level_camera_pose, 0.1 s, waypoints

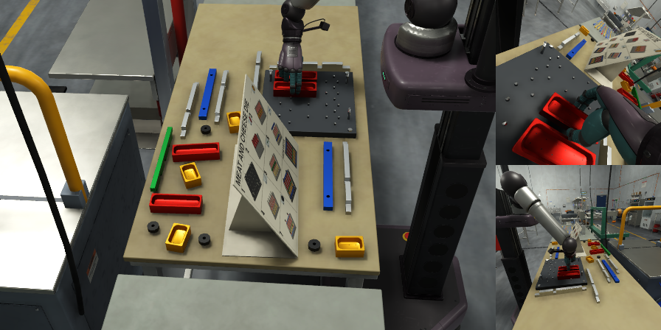R 117 1153 1553, -1 100 -1, -7 -1 -100, 44, tips 16 17 125, 24 76 126, 6 76 126, -10 43 56, -22 42 51. Base. Camera 2058, -2 70 72, 100 3 0
R529788638499600499493499400044t500500500i500500500m500500500r500500500l500500500 B500500500

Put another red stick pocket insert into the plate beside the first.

R529788638499600500493500400049t500497500i500503500m500503500r500499500 B500499500
